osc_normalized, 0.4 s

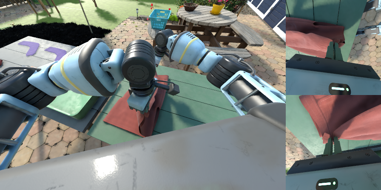R 655 -186 910, 10 17 -98, -85 52 0, 6. L 334 -61 1002, -4 -8 -100, -79 62 -2, 4. Base. Head -12 55. Camera 168 -13 1338, 56 -12 -82, -21 -98 0

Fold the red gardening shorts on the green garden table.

[0.000, 0.000, 0.000, 0.000, 0.000, 0.000, 0.87, 0.000, 0.000, 0.000, 0.000, 0.000, 0.000, 1.00, 0.012, 0.019, 0.000, 0.000, 0.000]
